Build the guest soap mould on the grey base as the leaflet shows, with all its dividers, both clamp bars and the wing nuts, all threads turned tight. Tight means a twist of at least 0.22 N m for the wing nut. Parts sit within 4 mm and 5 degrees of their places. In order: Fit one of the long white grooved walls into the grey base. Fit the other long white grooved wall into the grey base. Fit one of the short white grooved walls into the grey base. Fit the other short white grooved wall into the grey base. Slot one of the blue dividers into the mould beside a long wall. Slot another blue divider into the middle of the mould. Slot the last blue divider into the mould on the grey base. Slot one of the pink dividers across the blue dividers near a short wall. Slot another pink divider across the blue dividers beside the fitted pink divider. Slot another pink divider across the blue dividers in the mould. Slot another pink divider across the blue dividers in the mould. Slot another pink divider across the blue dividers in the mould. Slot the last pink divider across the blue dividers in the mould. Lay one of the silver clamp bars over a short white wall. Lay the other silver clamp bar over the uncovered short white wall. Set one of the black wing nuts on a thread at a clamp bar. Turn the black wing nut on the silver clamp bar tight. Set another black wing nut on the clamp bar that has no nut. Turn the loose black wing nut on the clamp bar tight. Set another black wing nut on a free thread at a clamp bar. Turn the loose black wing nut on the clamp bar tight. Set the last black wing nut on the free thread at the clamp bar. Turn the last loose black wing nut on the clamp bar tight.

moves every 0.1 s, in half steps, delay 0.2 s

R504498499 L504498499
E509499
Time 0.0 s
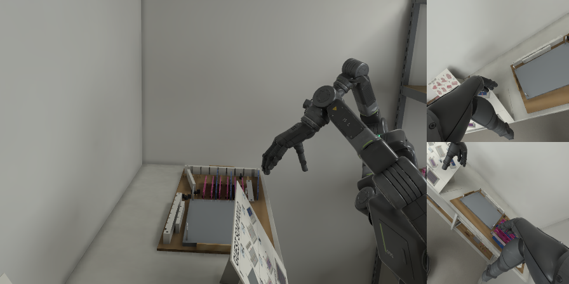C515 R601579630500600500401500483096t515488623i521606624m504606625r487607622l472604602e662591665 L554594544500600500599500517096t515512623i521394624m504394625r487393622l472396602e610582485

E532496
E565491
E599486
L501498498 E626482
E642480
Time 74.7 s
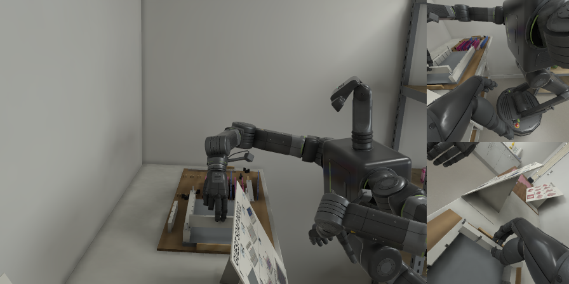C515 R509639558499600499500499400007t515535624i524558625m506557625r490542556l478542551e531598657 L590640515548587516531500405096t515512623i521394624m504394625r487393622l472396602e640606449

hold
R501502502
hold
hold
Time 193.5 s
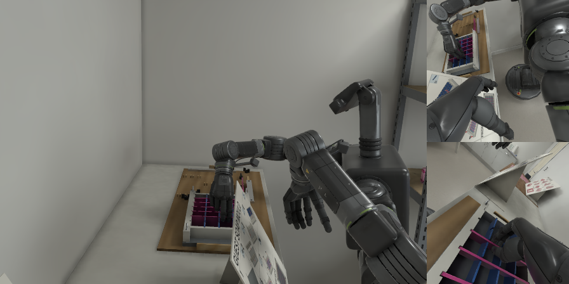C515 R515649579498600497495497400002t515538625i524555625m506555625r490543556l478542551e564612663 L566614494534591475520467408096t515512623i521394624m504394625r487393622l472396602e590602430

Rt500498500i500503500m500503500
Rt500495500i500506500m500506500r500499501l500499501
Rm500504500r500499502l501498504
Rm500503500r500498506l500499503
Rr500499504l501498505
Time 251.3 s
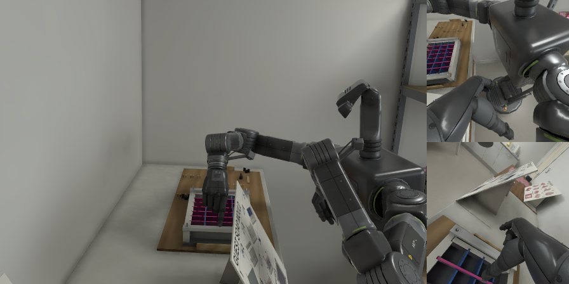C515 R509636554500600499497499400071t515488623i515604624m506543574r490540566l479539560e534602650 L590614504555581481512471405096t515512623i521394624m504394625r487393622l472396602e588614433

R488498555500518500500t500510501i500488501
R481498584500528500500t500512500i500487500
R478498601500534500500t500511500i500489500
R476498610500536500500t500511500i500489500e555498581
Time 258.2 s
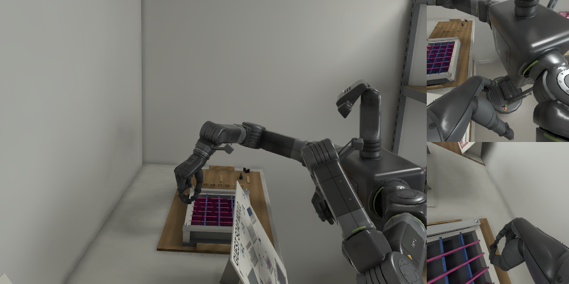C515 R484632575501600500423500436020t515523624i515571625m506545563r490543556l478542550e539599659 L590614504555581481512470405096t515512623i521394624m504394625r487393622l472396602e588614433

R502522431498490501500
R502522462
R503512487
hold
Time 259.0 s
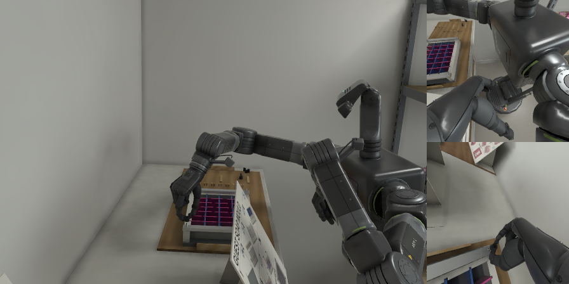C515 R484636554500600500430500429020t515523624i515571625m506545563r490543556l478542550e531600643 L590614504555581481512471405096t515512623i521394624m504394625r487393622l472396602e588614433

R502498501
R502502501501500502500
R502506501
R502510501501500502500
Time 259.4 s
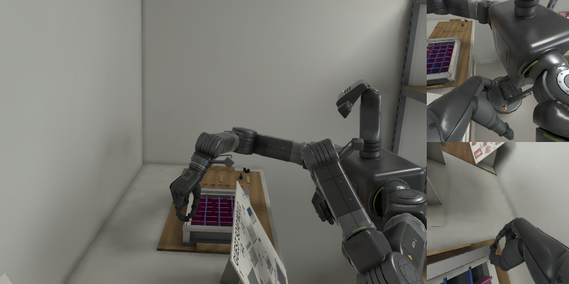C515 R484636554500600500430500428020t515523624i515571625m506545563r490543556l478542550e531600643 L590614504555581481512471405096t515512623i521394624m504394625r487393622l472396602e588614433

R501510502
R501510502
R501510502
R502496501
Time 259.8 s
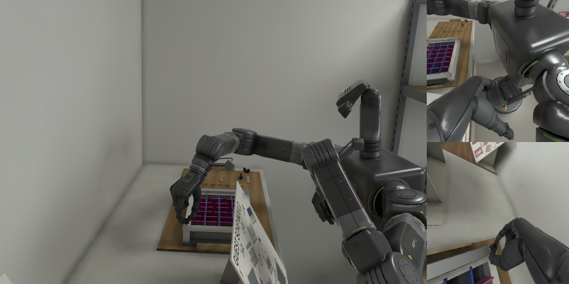C515 R484638554499600500430500428020t515523624i515571625m506545563r490543556l478542550e531601643 L590614504555581481512471405096t515512623i521394624m504394625r487393622l472396602e588614433

hold
hold
hold
R502498501
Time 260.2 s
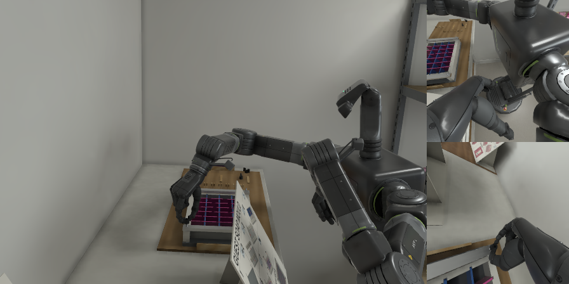C515 R484638554499600500430500428020t515523624i515571625m506545563r490543556l478542550e531601643 L590614504555581481512471405096t515512623i521394624m504394625r487393622l472396602e588614433

hold
hold
R501494502
R503490503
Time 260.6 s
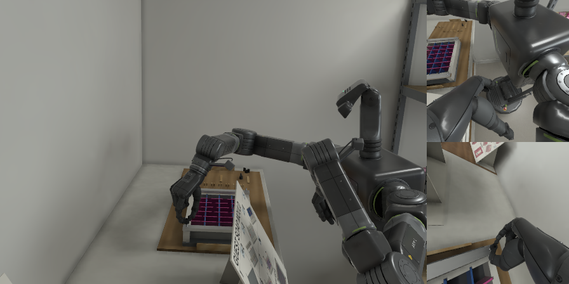C515 R484638554499600500430500428020t515523624i515571625m506545563r490543556l478542550e531601643 L590614504555581481512471405096t515512623i521394624m504394625r487393622l472396602e588614433

R503490505502500501500
hold
R503498503502500501500
hold
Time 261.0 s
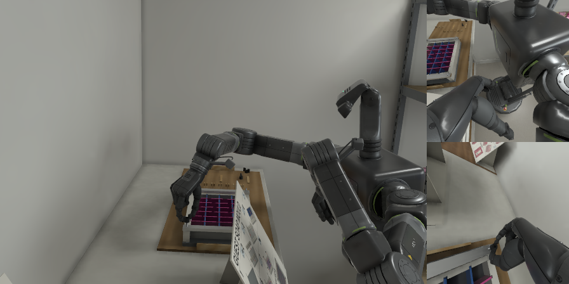C515 R484637554499600501430500428020t515523624i515571625m506545563r490543556l478542550e531601643 L590614504555581481512471405096t515512623i521394624m504394625r487393622l472396602e588614433

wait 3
R503498503
R503498505
hold
hold
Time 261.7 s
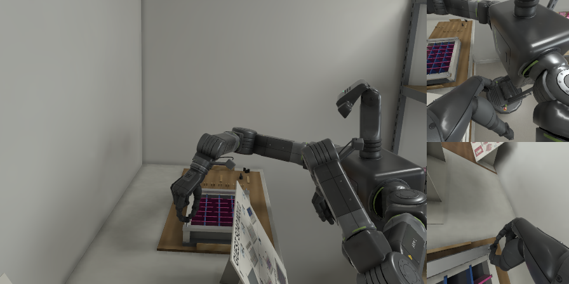C515 R484637554499600502430500428020t515523624i515571625m506545563r490543556l478542550e531600643 L590614504555581481512471405096t515512623i521394624m504394625r487393622l472396602e588614433

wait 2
R501500502
R501502502
R501506502
R502510499
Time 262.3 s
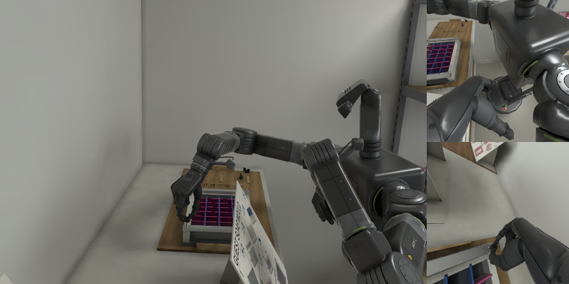C515 R484637555499600502430500428020t515523624i515571625m506545563r490543556l478542550e531600644 L590614504555581481512471405096t515512623i521394624m504394625r487393622l472396602e588614433

R502512499
R502498501
hold
hold
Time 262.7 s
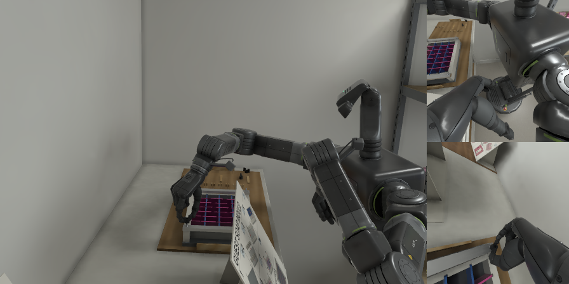C515 R484639555498600502430500428020t514523624i515571625m506545563r490543556l478542550e531601644 L590614504555581481512471405096t515512623i521394624m504394625r487393622l472396602e588614433

hold
R502498501
hold
hold
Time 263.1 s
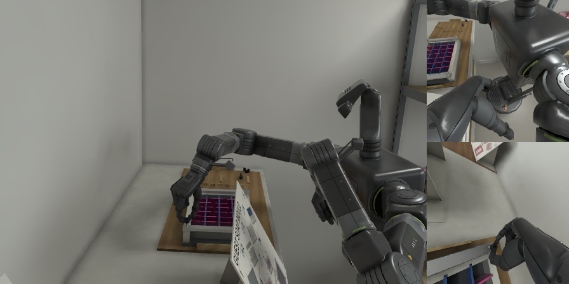C515 R484638555499600502430500428020t514523624i515571625m506545563r490543556l478542550e531601644 L590614504555581481512471405096t515512623i521394624m504394625r487393622l472396602e588614433

R502494501
R502492499
R503490497502500501500
hold
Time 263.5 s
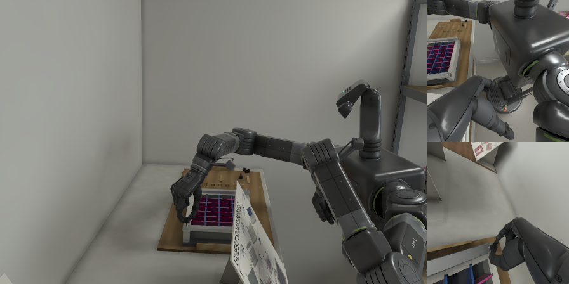C515 R484638555499600502430500428020t514523624i515571625m506545563r490543556l478542550e531601644 L590614504555581481512471405096t515512623i521394624m504394625r487393622l472396602e588614433

R503496497502500501500
Rt503511498m500500499
hold
hold
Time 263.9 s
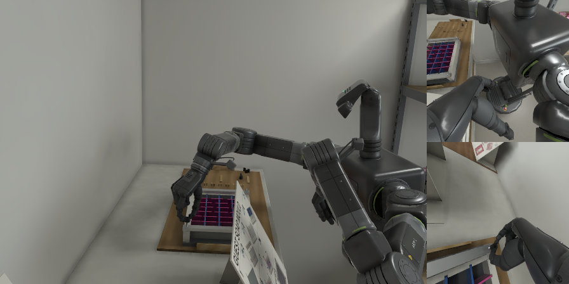C515 R485637554498600504430501428020t514523624i515571625m506545563r490543556l478542550e531600643 L590614504555581481512471405096t515512623i521394624m504394625r487393622l472396602e588614433

Rt500512498
R501500504499500498500
R501504504
R501508504
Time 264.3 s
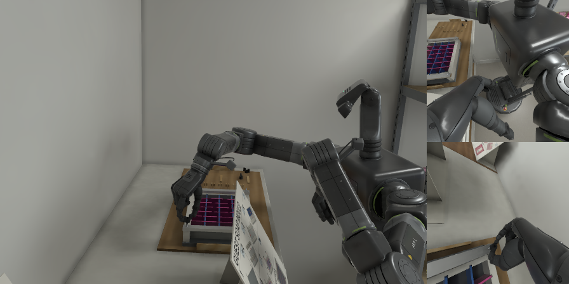C515 R484637554498600504430501428020t516523624i515571625m506545562r490543556l478542550e531600643 L590614504555581481512471405096t515512623i521394624m504394625r487393622l472396602e588614433

R501510502
R502510501
R502496501
hold
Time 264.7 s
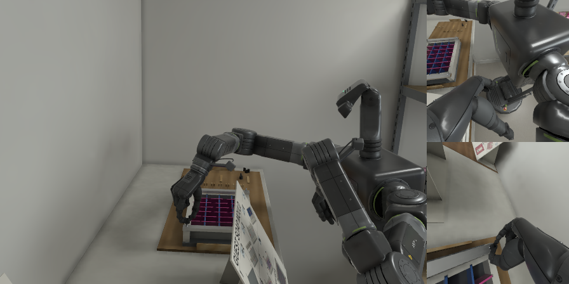C515 R484639554499600503430501428020t515523624i515571625m506545562r490543556l478542550e531601643 L590614504555581481512471405096t515512623i521394624m504394625r487393622l472396602e588614433

hold
hold
hold
hold
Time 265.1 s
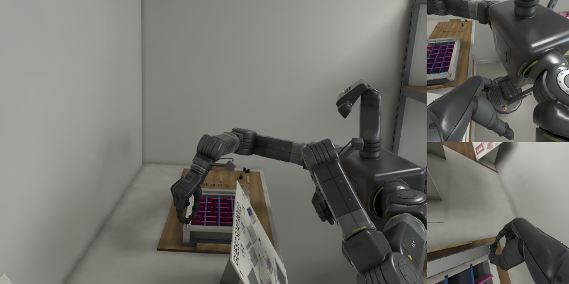C515 R484638554499600503430502428020t515523624i515571625m506545562r490543556l478542550e531601643 L590614504555581481512471405096t515512623i521394624m504394625r487393622l472396602e588614433

R501494502
R501492502
R501490502
R499494504
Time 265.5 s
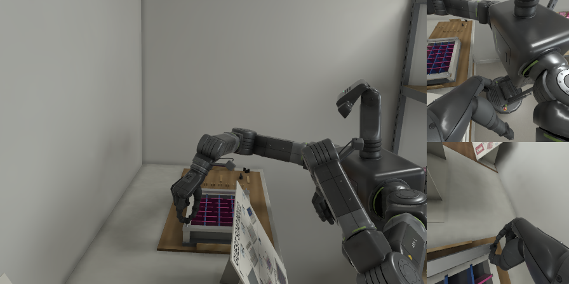C515 R484638554499600503430502428020t515523624i515571625m506545562r490543556l478542550e531601643 L590614504555581481512471405096t515512623i521394624m504394625r487393622l472396602e588614433

hold
hold
hold
Rt499511498
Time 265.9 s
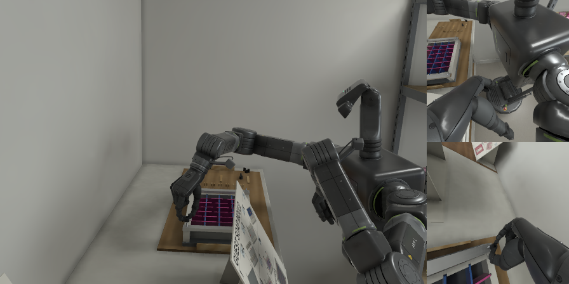C515 R484637555499600503430502428020t515523624i515571625m506545562r490543556l478542550e531600643 L590614504555581481512471405096t515512623i521394624m504394625r487393622l472396602e588614433

R501500502
R500502500
R500506500
R502510501
R502510501
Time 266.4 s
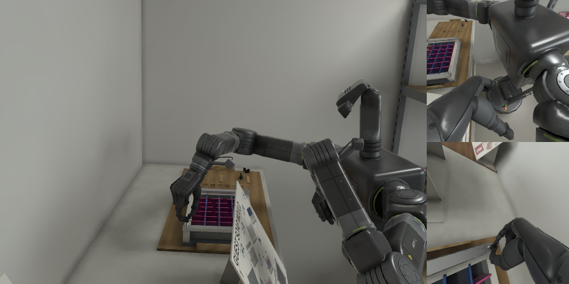C515 R484638555499600503430502428020t514523624i515571625m506545562r490543556l478542550e531601643 L590614504555581481512471405096t515512623i521394624m504394625r487393622l472396602e588614433

R502498501t502511498
hold
hold
hold
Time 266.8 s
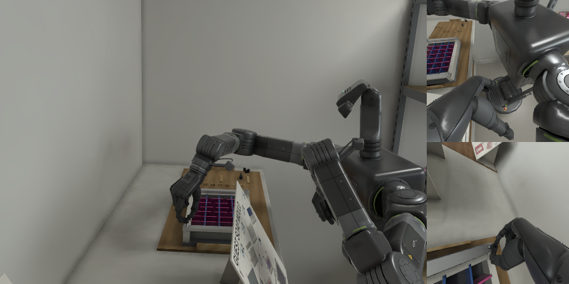C515 R484638555499600503430501428020t513523624i515571625m506545562r490543556l478542550e531601643 L590614504555581481512471405096t515512623i521394624m504394625r487393622l472396602e588614433

hold
hold
R501494502
R502490501
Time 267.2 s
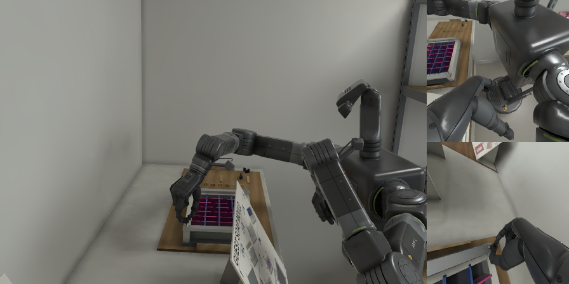C515 R484638555499600503430502428020t514523624i515571625m506545562r490543556l478542550e531601643 L590614504555581481512471405096t515512623i521394624m504394625r487393622l472396602e588614433

R506490500501500502500
R511494501501500504500
hold
hold
